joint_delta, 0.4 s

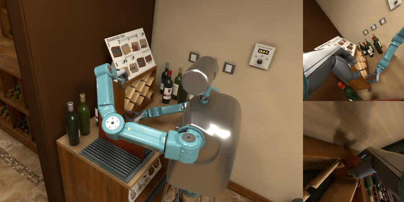R joints 18 47 -38 94 -3 -15 -85, 576 -312 79, 98 -14 11, 17 62 -77, 3, tips 15 36 125, 21 55 125, 3 54 125. L joints 94 11 -57 70 108 -70 -21, 495 -83 442, -12 -38 -92, -15 92 -37, 30, tips 15 -24 124, 21 -69 126, 5 -69 125. Torso joints 358. Base. Camera -20 944 1053, 27 -81 -52, -92 -37 10

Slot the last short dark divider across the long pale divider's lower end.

R500500500500500500500503t500499500i500501500m500501500 L500500500500500500500499t500500500i500500500m500501500 B500500500
